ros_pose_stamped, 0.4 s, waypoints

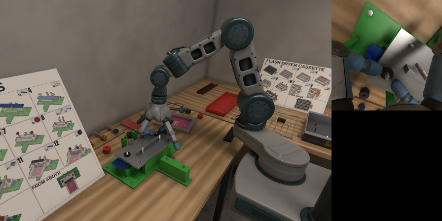R 516 89 63, 1 4 -100, 21 98 4, 27, tips 0 -23 128, 123 0 139, 0 23 127, -122 0 139. Base. Camera 78 683 551, 50 -75 -44, -82 -57 5
pose: {position: {x: 0.5160, y: 0.0893, z: 0.0630}, orientation: {x: 0.106, y: 0.994, z: 0.019, w: 0.005}}
gripper: {position: 0.0272}
thumb: {thumb_x: 0.0000, thumb_y: -0.0229, thumb_z: 0.1278}
index: {index_x: 0.1232, index_y: 0.0000, index_z: 0.1390}
middle: {middle_x: 0.0000, middle_y: 0.0233, middle_z: 0.1274}
ring: {ring_x: -0.1224, ring_y: 0.0000, ring_z: 0.1393}
base: {forward: 0.0000, left: 0.0000, turn_left: 0.000}

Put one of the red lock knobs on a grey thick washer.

pose: {position: {x: 0.5156, y: 0.0830, z: 0.0729}, orientation: {x: 0.106, y: 0.994, z: 0.019, w: 0.005}}
gripper: {position: 0.0273}
thumb: {thumb_x: 0.0000, thumb_y: -0.0230, thumb_z: 0.1277}
index: {index_x: 0.1242, index_y: 0.0000, index_z: 0.1385}
middle: {middle_x: 0.0000, middle_y: 0.0234, middle_z: 0.1273}
ring: {ring_x: -0.1233, ring_y: 0.0000, ring_z: 0.1384}
